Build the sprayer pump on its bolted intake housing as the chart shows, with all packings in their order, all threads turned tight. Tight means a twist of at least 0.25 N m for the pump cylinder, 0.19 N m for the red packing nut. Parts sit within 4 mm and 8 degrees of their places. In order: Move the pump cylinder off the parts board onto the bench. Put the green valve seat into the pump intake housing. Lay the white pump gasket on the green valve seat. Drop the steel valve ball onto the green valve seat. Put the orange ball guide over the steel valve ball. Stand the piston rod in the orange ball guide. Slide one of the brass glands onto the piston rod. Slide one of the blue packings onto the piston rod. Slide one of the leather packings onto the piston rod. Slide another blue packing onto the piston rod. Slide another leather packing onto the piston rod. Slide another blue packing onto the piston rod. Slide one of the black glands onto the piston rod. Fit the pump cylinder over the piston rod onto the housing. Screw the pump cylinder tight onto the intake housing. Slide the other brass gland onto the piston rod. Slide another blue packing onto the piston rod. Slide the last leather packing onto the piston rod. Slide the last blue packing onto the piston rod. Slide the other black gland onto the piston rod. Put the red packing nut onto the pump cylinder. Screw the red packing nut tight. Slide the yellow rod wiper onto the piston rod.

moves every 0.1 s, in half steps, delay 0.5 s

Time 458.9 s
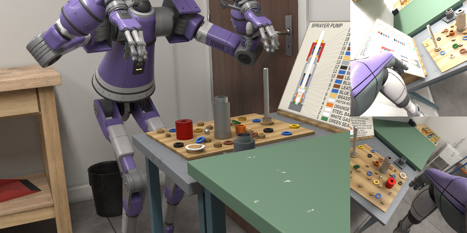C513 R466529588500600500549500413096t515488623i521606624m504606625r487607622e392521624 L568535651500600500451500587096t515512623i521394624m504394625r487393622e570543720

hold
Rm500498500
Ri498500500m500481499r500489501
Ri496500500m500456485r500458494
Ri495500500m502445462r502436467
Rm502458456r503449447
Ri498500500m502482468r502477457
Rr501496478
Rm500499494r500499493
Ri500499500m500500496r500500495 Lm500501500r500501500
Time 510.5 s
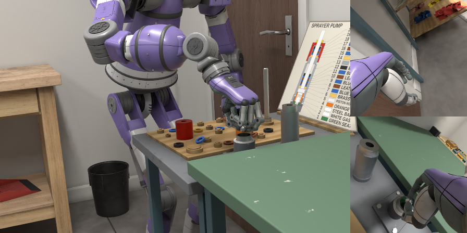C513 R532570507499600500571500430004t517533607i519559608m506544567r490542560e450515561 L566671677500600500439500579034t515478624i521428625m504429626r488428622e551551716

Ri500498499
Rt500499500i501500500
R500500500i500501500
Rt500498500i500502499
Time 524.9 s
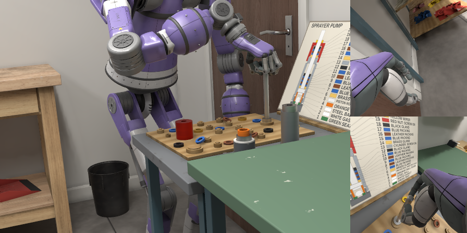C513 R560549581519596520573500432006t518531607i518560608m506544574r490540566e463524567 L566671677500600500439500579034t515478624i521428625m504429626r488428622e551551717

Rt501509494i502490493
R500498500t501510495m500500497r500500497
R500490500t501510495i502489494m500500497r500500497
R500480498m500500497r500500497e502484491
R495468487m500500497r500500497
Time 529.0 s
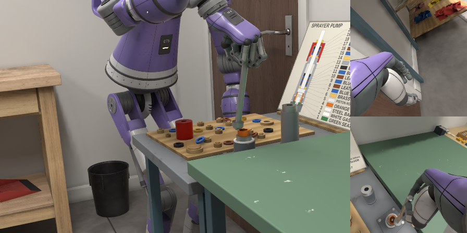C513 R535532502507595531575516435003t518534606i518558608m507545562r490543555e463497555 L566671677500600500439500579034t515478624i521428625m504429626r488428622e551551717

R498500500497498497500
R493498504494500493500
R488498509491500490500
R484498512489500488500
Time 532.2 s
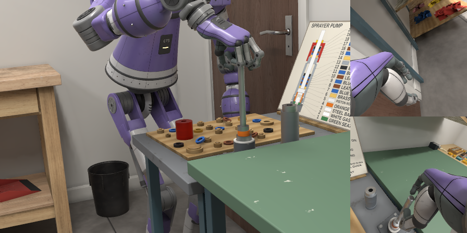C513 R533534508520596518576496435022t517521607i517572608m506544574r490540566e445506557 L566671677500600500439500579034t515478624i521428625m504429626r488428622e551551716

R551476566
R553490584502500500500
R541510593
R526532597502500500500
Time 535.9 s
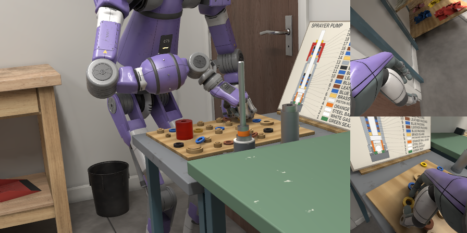C513 R545584599523594525574499433012t517526607i518564608m507544574r490540566e442543584 L566671677500600500439500579034t515478624i521428625m504429626r488428622e551551717

R497452478m500500497r500500497
R495436454m500500497
R492430432m500500497r500500497
R489434422e485444448
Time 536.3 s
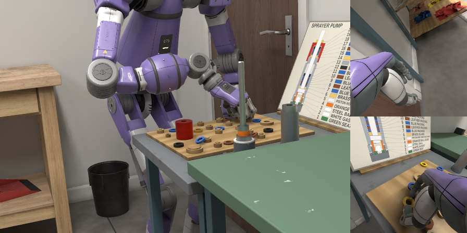C513 R545583599523594525574499433012t518528607i518565608m507544571r490540563e442543584 L566671677500600500439500579034t515478624i521428625m504429626r488428622e551551717

R487432415m500500497r500501497e481440449
R487432413
R487432415502498501500m500500497r500501498
R487430415
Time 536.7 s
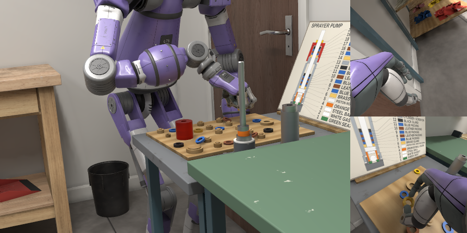C513 R543570589523594525574499433012t518528607i518564608m507544568r490540560e441537578 L566671677500600500439500579034t515478624i521428625m504429626r488428622e551551717

R487432415m500501498r500501499
R488434417
R488434417
R488432417498498500500
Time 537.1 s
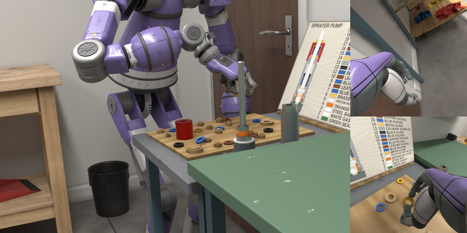C513 R541558573523594525574500433012t518528607i518564608m507544565r490541557e437525568 L566671677500600500439500579034t515478624i521428625m504429626r488428622e551551717

R488432417
R487432415
R487436415
R486440411
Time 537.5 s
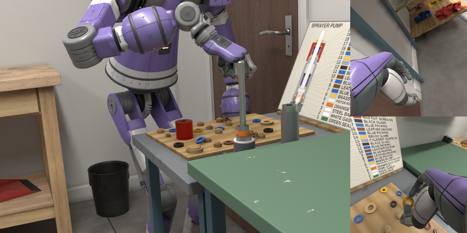C513 R538543555523594526574500433012t518528607i518564608m507545563r490542556e435515563 L566671677500600500439500579034t515478624i521428625m504429626r488428622e551551717

R487452406
R485468399500498498500
R485490397
R486508400
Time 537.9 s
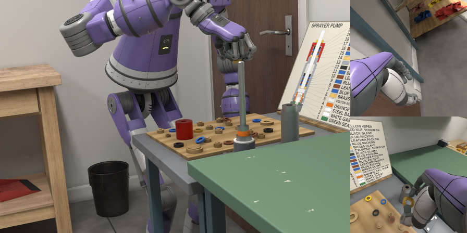C513 R535529538522594526575500434012t518528607i518564608m507545563r490542556e436507559 L566671677500600500439500579034t515478624i521428625m504429626r488428622e551551717

R489516420
R492518444
R495512472
hold
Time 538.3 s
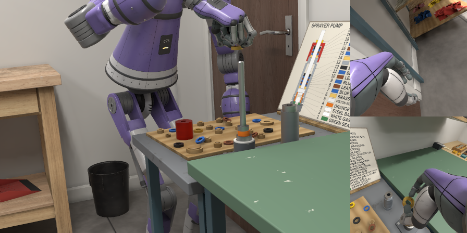C513 R532522517523594526576500435012t518528607i518564608m507545563r490542556e442503557 L566671677500600500439500579034t515478624i521428625m504429626r488428622e551551717

hold
R500500500
hold
R506502509e498494499
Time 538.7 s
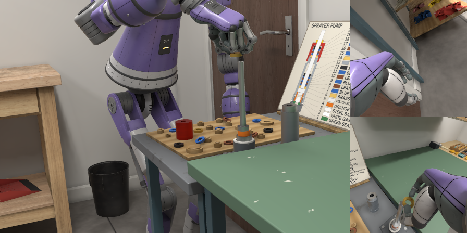C513 R530525505523594526576500435012t518528607i518564608m507545563r490542556e448501556 L566671677500600500439500579034t515478624i521428625m504429626r488428622e551551717

R512502516
R514504517
R512510514
R508512508
R503514503
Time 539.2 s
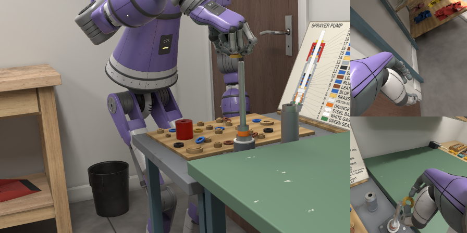C513 R530525504523594526576500435012t518528607i518564608m507545563r490542556e447501556 L566671677500600500439500579034t515478624i521428625m504429626r488428622e551551717

R500514500
R500514500
R500524500t498504498m500500499r500501499
R500538500502500500500
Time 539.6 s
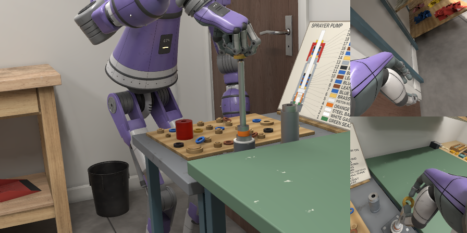C513 R533527508523594526576500435012t518528607i518564608m507545563r490542556e447502556 L566671677500600500439500579034t515478624i521428625m504429626r488428622e551551716

R498560499505500497500
R500574498507500494500
R500588500t499503498i501493498
R500590502501500498500t499501498i501495498m500500501r500500501
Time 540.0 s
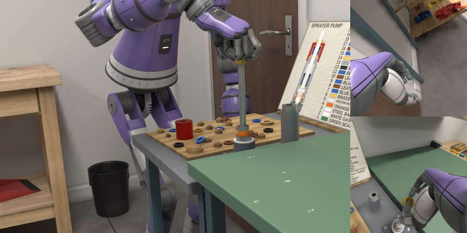C513 R533530508523594526576499435012t518528607i518564608m507545563r490542556e447504556 L566671677500600500439500579034t515478624i521428625m504429626r488428622e551551716

R500590502m500499503r500499502
R500582500t500501499m500499504r500499503
R502562500500500500500i501496498r500499503
R500540500m500500502r500499502
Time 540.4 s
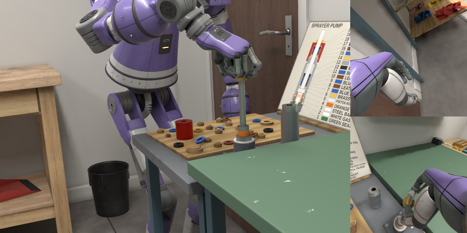C513 R533545508525592529576500435012t517528607i517564608m507545562r490543556e447510559 L566671677500600500439500579034t515478624i521428625m504429626r488428622e551551716

R500516500
R500506500
hold
hold
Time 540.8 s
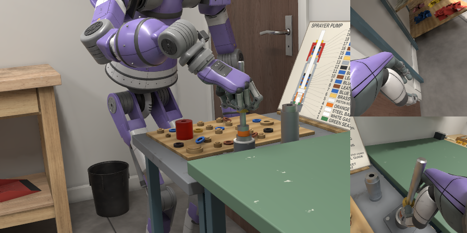C513 R533562508526592530576500435012t517527607i518564608m507544566r490542558e450517562 L566671677500600500439500579034t515478624i521428625m504429626r488428622e551551716

R500502500t500501499i500497499m500500501
R500504500i500499500m500500501
Rt500499500i500501500m500500499
R498500499t500498500i500502500m500500499
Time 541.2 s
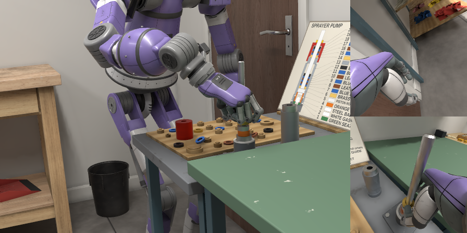C513 R533564508526592529576500435012t517527607i518564608m507544567r490542559e450517562 L566671677500600500439500579034t515478624i521428625m504429626r488428622e551551716

R492498492t500497500
R483492481t499494500i499507500m500500503r500499502
R479472474t500496500i499507500m500499505r500499504
R477448473m500500506r500499505
R488420484500502500500r500500504e483462481
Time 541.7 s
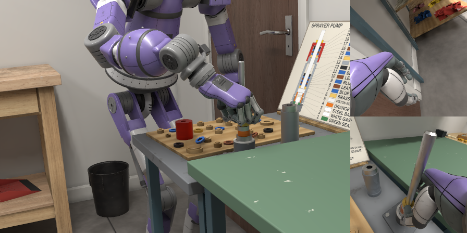C513 R533565508526592529576500435012t517527607i518564608m507544567r490542559e450518562 L566671677500600500439500579034t515478624i521428625m504429626r488428622e551551716

R498400499m500500503
R503390503
R505386505500502500500r500500501
R509388510500504502500
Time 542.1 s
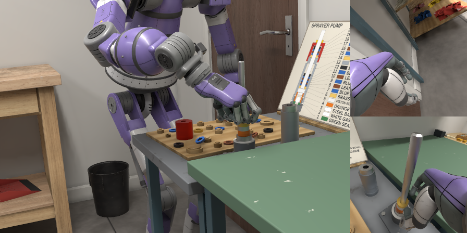C513 R529561504526592529576500435021t516521607i517571608m507543570r490540562e450515561 L566671677500600500439500579034t515478624i521428625m504429626r488428622e551551716

R513396519500506502500
R530408538500508500500
R547430558500512500500
R562458575499514502500e512490497
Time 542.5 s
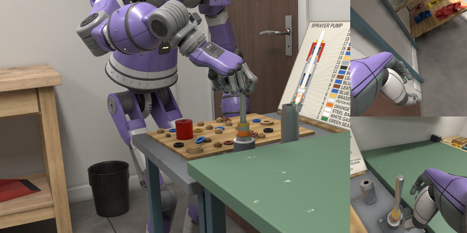C513 R529540503526592529575500434022t517521607i517572608m507543574r490541565e447506557 L566671677500600500439500579034t515478624i521428625m504429626r488428622e551551717

R568480584499516502500e518496498
R570494586499518502500
R570500586500518500500
R571502588500518500500
